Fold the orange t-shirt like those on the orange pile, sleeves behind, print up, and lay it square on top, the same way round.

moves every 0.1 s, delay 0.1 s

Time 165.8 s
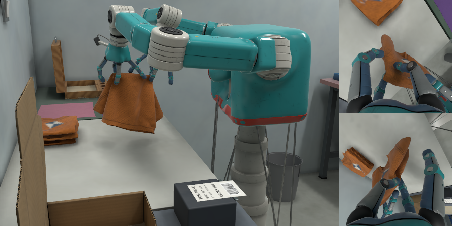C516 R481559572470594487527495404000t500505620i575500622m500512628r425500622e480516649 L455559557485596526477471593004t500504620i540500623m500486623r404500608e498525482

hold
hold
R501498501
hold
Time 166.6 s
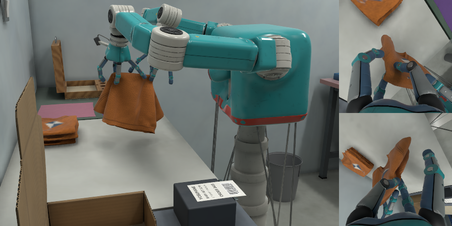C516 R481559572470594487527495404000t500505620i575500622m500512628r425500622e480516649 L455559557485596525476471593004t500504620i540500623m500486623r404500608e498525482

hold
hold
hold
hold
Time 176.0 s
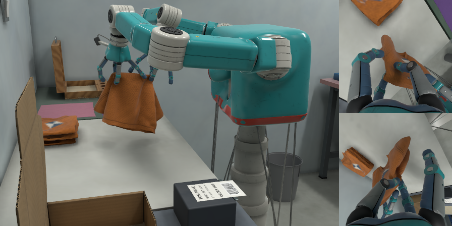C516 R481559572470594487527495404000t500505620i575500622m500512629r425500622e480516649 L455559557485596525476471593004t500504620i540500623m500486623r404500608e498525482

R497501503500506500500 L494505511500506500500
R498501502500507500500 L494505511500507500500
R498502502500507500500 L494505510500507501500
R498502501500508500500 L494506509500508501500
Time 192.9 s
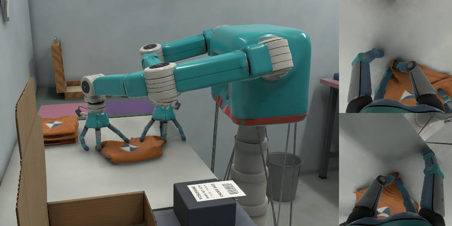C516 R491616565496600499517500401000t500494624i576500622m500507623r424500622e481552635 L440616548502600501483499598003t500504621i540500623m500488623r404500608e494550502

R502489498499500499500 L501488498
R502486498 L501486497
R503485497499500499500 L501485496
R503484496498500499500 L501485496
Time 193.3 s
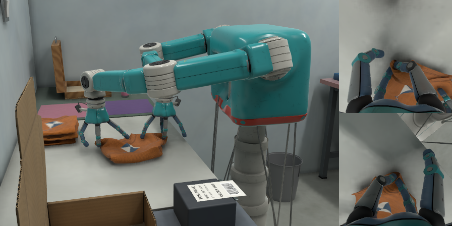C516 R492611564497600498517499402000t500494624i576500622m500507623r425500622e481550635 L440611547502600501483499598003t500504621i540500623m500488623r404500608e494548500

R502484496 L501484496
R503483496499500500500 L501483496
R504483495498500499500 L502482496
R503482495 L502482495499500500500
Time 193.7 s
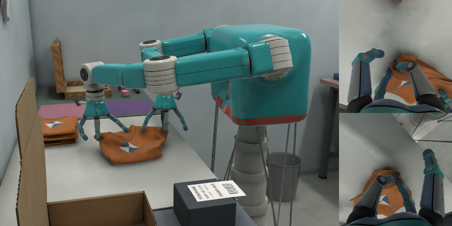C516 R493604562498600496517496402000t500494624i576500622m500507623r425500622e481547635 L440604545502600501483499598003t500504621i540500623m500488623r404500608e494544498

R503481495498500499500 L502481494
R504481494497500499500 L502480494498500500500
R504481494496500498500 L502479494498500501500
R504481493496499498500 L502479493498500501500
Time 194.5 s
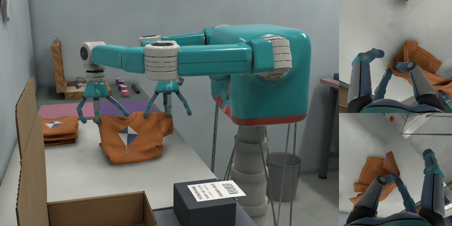C516 R496589555503599484517484403000t500494624i576500622m500507623r425500622e480542634 L441588538500600496483504598003t500504621i540500623m500488623r404500608e494535492

R505479490495500498500 L504477490498500501500
R505479490495500499500 L503476489497500501500
R505479489495500499500 L504476490
R506478488495500498500 L504476489498500501500
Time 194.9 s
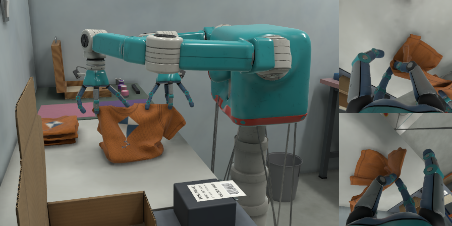C516 R497580551505597478517477404000t500494624i576500622m500507623r425500622e480539632 L442578534499600492483508598003t500504621i540500623m500488623r404500608e495529489

R506478488495500498500 L503476489497500501500
R505478488495500498500 L504476489497500500500
R505478488494500498500 L504476489498500500500
R505478488494500499500 L504476487497500500500
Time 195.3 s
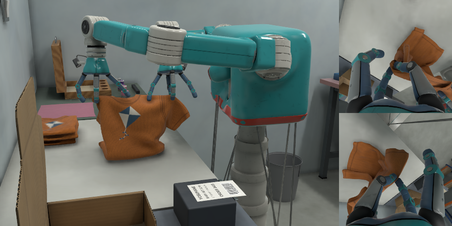C516 R499571545508595470516469406000t500494624i576500622m500507623r425500622e481536630 L443568529498599488483511598003t500504621i540500623m500488623r404500608e497523486

R506478488494500499500e501491496 L504476488497500500500
R506478487493500498500e501491496 L504476488497500501500e506480495
R505479487493500498500e501494495 L505476487497501501500e506478495
R505479487494500499500 L505477487497501500500e508479495
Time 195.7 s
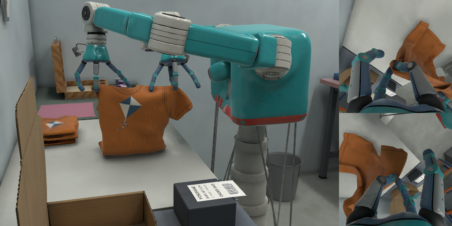C516 R501561539510591461515460410000t500495624i576500622m500507623r425500622e481532628 L445558523497599484483515597003t500504621i540500623m500488623r404500608e499516483

R505478486494500499500 L504477487497500500500e507480497
R505479487493500498500 L504477487e507481497
R505480487493500498500 L505478488498500500500e508481497
R506480487494500499500 L505478488497500500500e508483498
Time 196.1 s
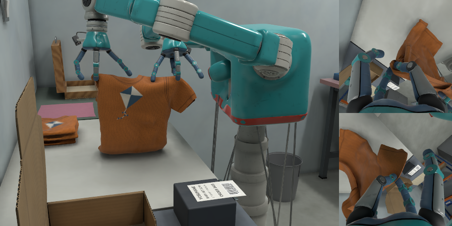C516 R503553533512587452514451414000t500495624i576500622m500507623r425500622e482530625 L446549517497598481483518597003t500504621i540500623m500488623r404500608e502508481

R505480486494500499500 L505478487497500500500e508485498
R505481487494500498500 L504479487497500500500e509484498
R505481487495500498500 L504480488e509482499
R505482487495500499500 L505480489498500500500e510482499
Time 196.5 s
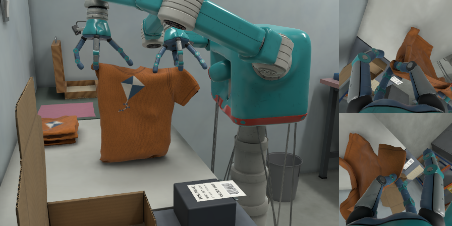C516 R505544527514582445513443419000t500495624i576500622m500507623r425500622e483528622 L448540511497597476483523596003t500504621i540500623m500488623r404500608e506500480

R505483487495500499500 L505482488497500501500e509486499
R504483488495500499500 L504482488
R504484489495500499500 L504483489498501500500
R504485489495500499500 L504483490498500500500e508487500
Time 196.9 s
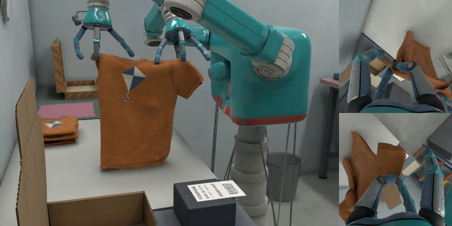C516 R507537521515578439512437423000t500495624i576500622m500507624r425500622e485526618 L449533506496596474483525595002t500504621i540500623m500488623r404500608e510494480

R504486489495500499500 L504484490498500500500e508486501
R504486490496500499500 L504485491498500500500e508489501
R504487490496500499500 L504487491498500500500e507491501
R504488491496500499500 L504487491e507491500
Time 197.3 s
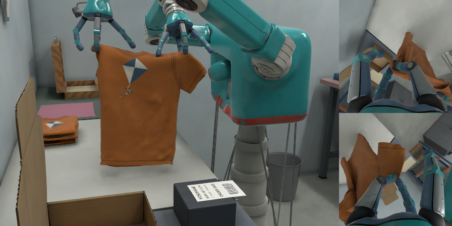C516 R508531516517573434511432427000t500495624i576500622m500508624r425500622e486524615 L450527502496596471484528594002t500504621i540500623m500488623r404500608e513489480

R504489492497500499500 L504487492499500500500e506493499
R503490492497500500500 L503488493498500500500
R502492494498500500500 L502492495
L502496498
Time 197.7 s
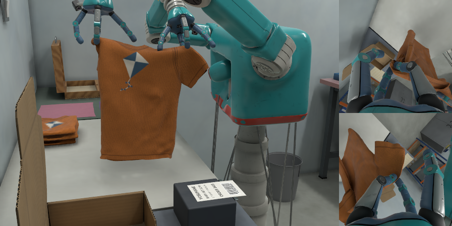C516 R509527512517570431510429431000t500495624i576500622m500508624r425500622e487523613 L451522498496595469483530594002t500504621i540500623m500488623r404500608e515486480

hold
hold
hold
hold
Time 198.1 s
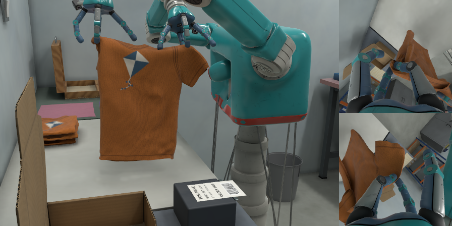C516 R509527512517570431510429431000t500495624i576500622m500508624r425500622e488522612 L452522498496595468483531594002t500504621i540500623m500488623r404500608e516485480

hold
hold
hold
R501500500
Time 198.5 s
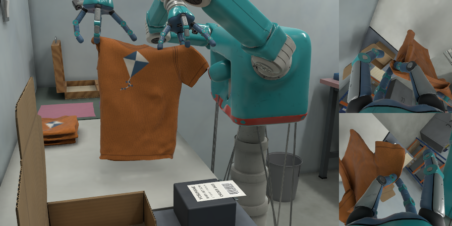C516 R509527512517570431510429431000t500495624i576500622m500508624r425500622e488522612 L452522498496595468483531594002t500504621i540500623m500488623r404500608e516485480

hold
hold
R502498500
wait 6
R501499501 L501499501
R501503502 L500503503
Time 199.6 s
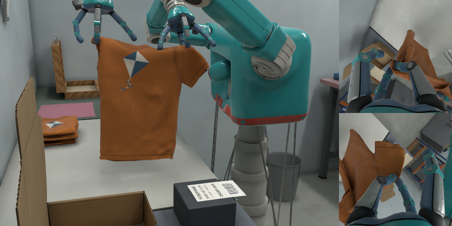C516 R509527512517570431510429431000t500495624i576500622m500508624r425500622e488522612 L452522498496595468483531594002t500504621i540500623m500488623r404500608e516486480

R501507504 L500507507501500500500
R500508505501500500500 L499509509
R500509506 L499509509501500500500
R500510507 L499510510
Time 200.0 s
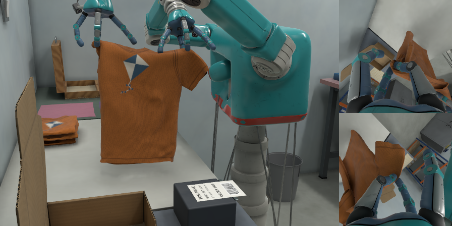C516 R509530513517570431510429430000t500495624i576500622m500508624r425500622e487524613 L451525500496595469484530594002t500504621i540500623m500488623r404500608e515487480

R500511508501500501500 L499511511502500500500
R500511508502500501500 L499513513502500500500
R500512509503500501500 L499514513503500501500
R500513511504500501500 L498513514503500501500
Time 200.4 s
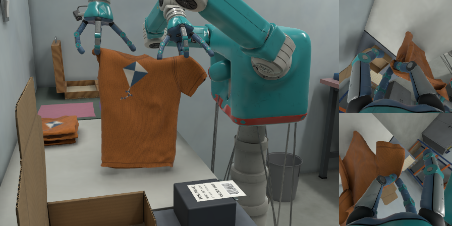C516 R508535516517572432511430429000t500495624i576500622m500508624r425500622e485527616 L450531505496596471484528595002t500504621i540500623m500488623r404500608e513489481

R499514512504500501500 L498514514503500500500
R498515514504500501500 L497515515503500500500
R497515515504500501500 L497516517504500500500
R497516516504500501500 L497517518504500500500
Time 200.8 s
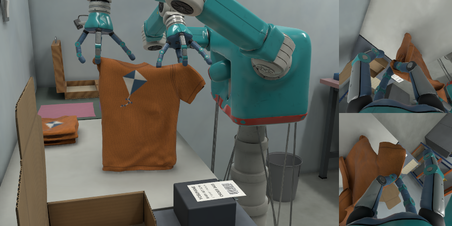C516 R507542522516576437512435425000t500495624i576500622m500508624r425500622e484530620 L449538511496597476483523596002t500504621i540500623m500488623r404500608e510491482

R498516517504500501500 L497517518504500501500
R497516518505500501500 L497517518504500501500
R497517519505500501500 L496518519504500500500m500513493
R496518520504500501500 L496519520504500500500
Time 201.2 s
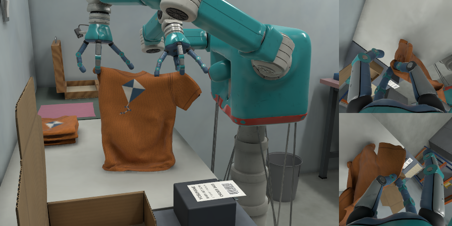C516 R506550529515580442512440421000t500495624i576500622m500508624r425500622e482534625 L447546520496598482483517597002t500504621i540500623m500488623r404500608e507495484

R496518521505499501500 L496519521504500500500
R496518521505499502500 L496519521504500501500e493508510
R496519521505500502500 L495519521505500501500
R495519523505500501500 L495520521505500501500
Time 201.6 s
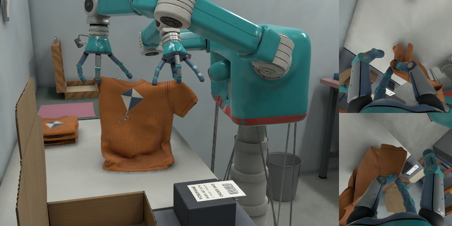C516 R504558539513584447514446417000t500495624i576500622m500508624r425500622e480537633 L445555529496599488483511598002t500504621i540500623m500488623r404500608e503500488

R495519523505500501500 L496521521505500500500
R496519522505500501500 L496520522504500500500
R496519522505500501500 L496520522504500501500m500513493
R496520523505500501500 L496520522505500501500
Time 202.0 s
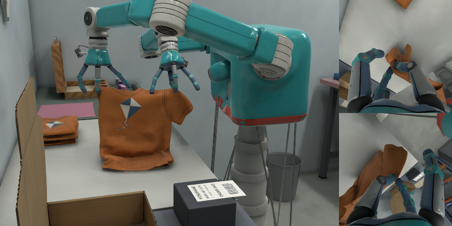C516 R501568549512588454515452413000t500495624i576500622m500507624r425500622e479541640 L443565538496600495483505598002t500504621i540500623m500489623r404500608e499505493

R496520522504500502500 L496520521505500501500
R496520521504500501500 L496521521505500501500
R496520521503500501500 L496521521504500501500
R496520521503500501500 L496520521504500502500
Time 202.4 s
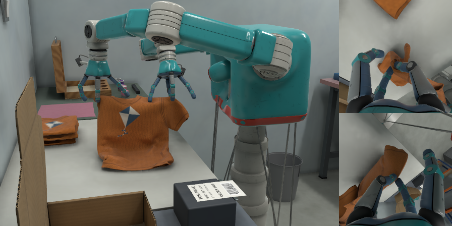C516 R499577559510591460515458410000t500495624i576500622m500507624r425500622e479546649 L441574548495600502483497598002t500504621i540500623m500489623r404500608e496512498

R496520522503500501500 L496520522505500502500
R496520521503500501500 L496520521505500501500
R496520521503500500500 L496520520504500501500
R496519520503500500500 L496519520504500502500
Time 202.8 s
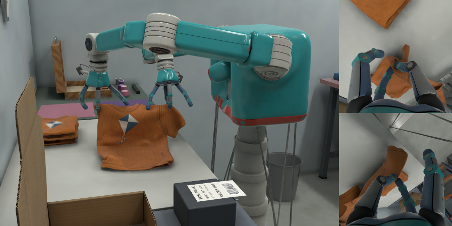C516 R497587568509593463516462409000t500495624i576500622m500507624r425500622e481550658 L439584558493599509483490598002t500504621i540500623m500489623r404500608e494519503

R497518520502500501500 L497518520505500502500
R497517519502500501500 L498518519505500501500
R497516519503500501500e505503517 L497517519504500501500
R497515518e505502516 L497516518504500502500
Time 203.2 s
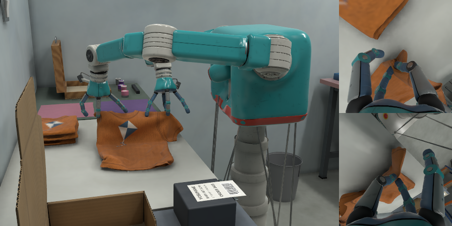C516 R495596577509594467516466407000t500495624i576500622m500507624r425500622e483554666 L437593566491598515483483597002t500504621i540500623m500489623r404500608e493526509

R497515517502500501500 L497515517504500502500
R497514516502500501500 L497515516503500501500
R498512515502500501500 L497513516503500501500
R498511515 L498512515503500501500
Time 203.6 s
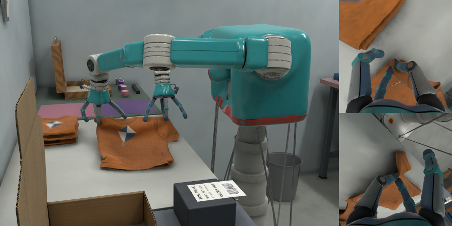C516 R493603585507595470517469406000t500495624i576500622m500507623r425500622e485556673 L435601574490597521483478596002t500504621i540500623m500489623r404500608e492533515

R498510514501500500500 L498511514503500501500
R498509513 L498510514
R498508512 L499510513501500501500
R499508511 L499509512502500501500
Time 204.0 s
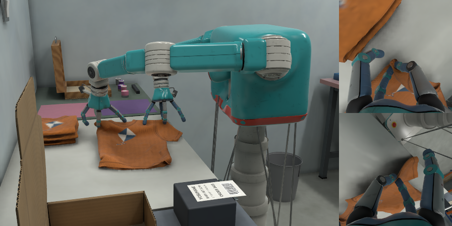C516 R492608591507596471517471406000t500495624i576500622m500507623r425500622e488557679 L434606581489596524483474595002t500505621i540500623m500489622r404500608e493538521

R499507510 L498507510
R498505510 L498506510502500501500
R499504509 L499506509
R500502505 L500503505
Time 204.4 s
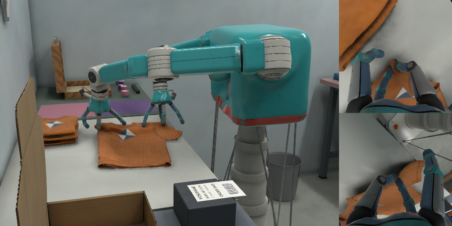C516 R491611596507596472517471406000t500495624i576500622m500507623r425500622e491558683 L433610586488596527484471594002t500505621i540500623m500489622r404500608e495542527

hold
hold
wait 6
Lt500511500m500493500
hold
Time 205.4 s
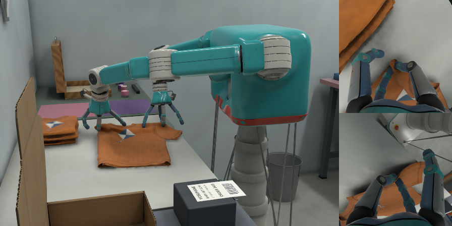C516 R491612597507596472517471406000t500495624i576500622m500507623r425500622e491558684 L432611587488595527484471594002t500505621i540500623m500489622r404500608e495544529

R501499500 Lt500513501m500493500
Lt500517502m500491500
Lm500490501
Lm500490501
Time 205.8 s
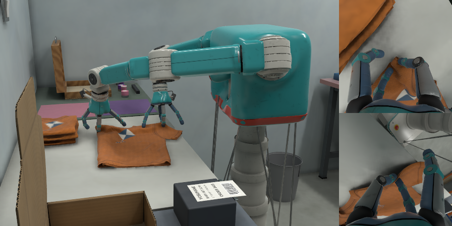C516 R491612597507596472517471406000t500495624i576500622m500507623r425500622e491558684 L432611587488595527484471594023t500519622i540500623m500483622r404500608e495544529

Lm500492501
hold
hold
hold
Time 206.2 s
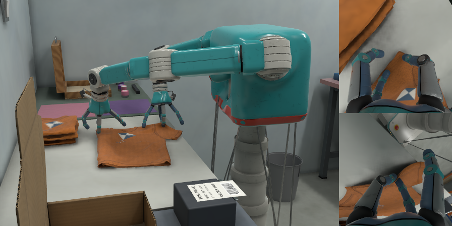C516 R491612597507596472517471406000t500495624i576500622m500507623r425500622e491558684 L432611587488595527484471594042t500528623i540500623m500473623r404500608e495544529

hold
Rt500526479i502500499m500466469r498500499
R500498501t500508491i510500495m500484486r490500495 L501498501
Rt500486499i513500493m500509498r487500493
R500498501t500480499i516500489m500520500r484500490 L501498501
R500498501t500477501i511500491m500523502r487500491 L501498501
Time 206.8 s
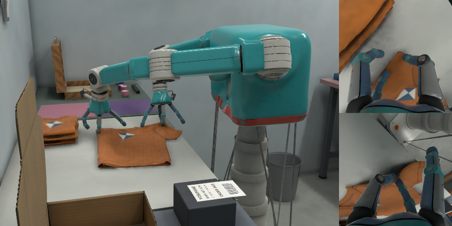C516 R491612598507596472517471406001t500493622i584500618m500507621r418500618e491558685 L433611587488595527484471594043t500528623i540500623m500472623r404500608e495544530

Rt500487500m500517502r490500493
R501498501t500496501i506500495m500507501
R501497502t500501500m500501500 L501497501
R500492502 L502492501
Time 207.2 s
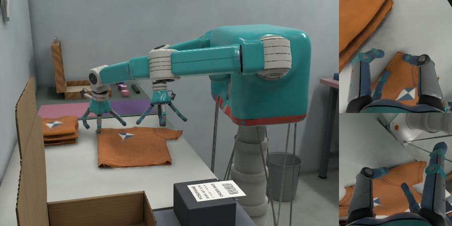C516 R491612598507596472517471406042t500472623i591500613m500527623r404500609e491558685 L433611588488595527484471594043t500528623i540500623m500472623r404500608e495544530

R500487502502500501500 L503487501
R501484501 L503484500
R501482501502500501500 L503483500
R500481502503500501500 L503482500
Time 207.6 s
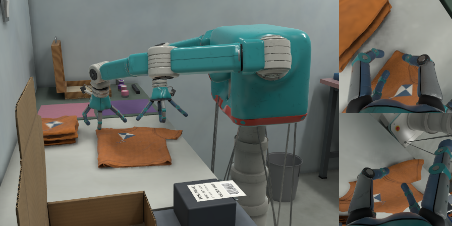C516 R490608599507596473517472405041t500473623i596500609m500527623r405500610e490555685 L433608588488595527484471594043t500528623i540500623m500472623r404500608e494540528

R499481502503500500500 L504482499
R500482502503500500500 L504482498
R500483502503500501500 L504483498
R499486502504502501500 L505485497500502500500
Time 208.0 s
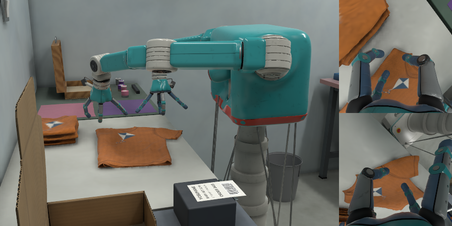C516 R490600599506597477517476404040t500473623i596500609m500527623r405500610e489550684 L434600587487595527484471594043t500528623i540500623m500472623r404500608e493535524

R499489502504504500500 L504486495499504500500
R499490502503508500500 L505488491497508500500
R498491502503512499500 L508489486496512500500
R496492501504514499500 L511490479496514500500
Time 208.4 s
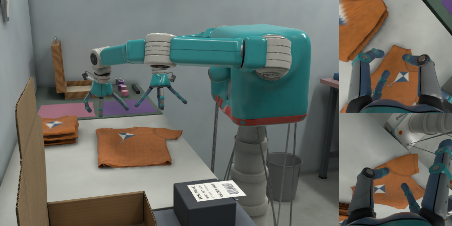C516 R489595600504598482510481402040t500473623i596500609m500527623r405500610e487546682 L436594585489596526490473596043t500528623i540500623m500472623r404500608e493531521

R495493500504514499500 L513490473495514501500
R494493501503514499500 L515490468495515501500
R494493500503515499500e498498499 L517490465495515500500e503484466
R493494500504516499500e497494494 L518491461495515500500
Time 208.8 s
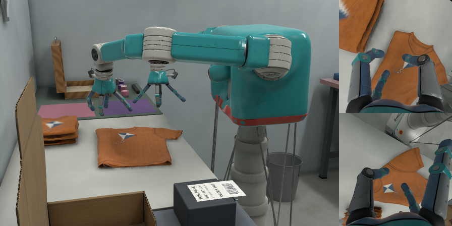C516 R487592601502599486489486402040t500473623i596500609m500527623r405500610e486543680 L441590574493597521512480597043t500528623i540500623m500472623r404500608e493526508

R492495499504515499500 L519493460495516501500
R492496499504515499500 L520494461495516500500
R493497499504516499500 L519495462494515500500
R493497498503516499500 L518496466495516500500
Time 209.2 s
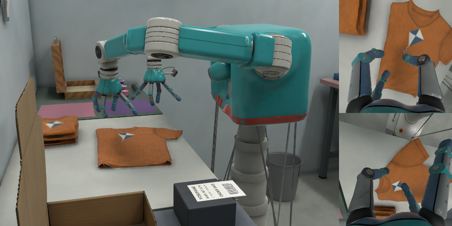C516 R483590601501600491466492406040t500473623i596500609m500527623r405500610e484541677 L449588556496599515535487593043t500528623i540500623m500472623r404500608e496520492

R494497498503516499500 L518497470495516500500
R494498498502516500500 L517498473496516501500
R494499499501517500500 L516499475497517501500
R495499498501517500500 L516499477498517500500
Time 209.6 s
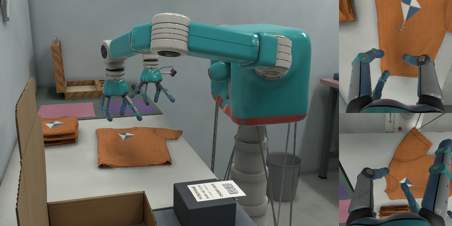C516 R480590600501600495444497417040t500473623i596500609m500527623r405500610e483540675 L457587542498600509556494582043t500528623i540500623m500472623r404500608e500517480

R494498498501517500500 L516499479498517500500
R494498498501517500500 L516499480498517500500
R495499498501516500500 L517499482498516500500
R495499498501515500500 L516499483498515500500
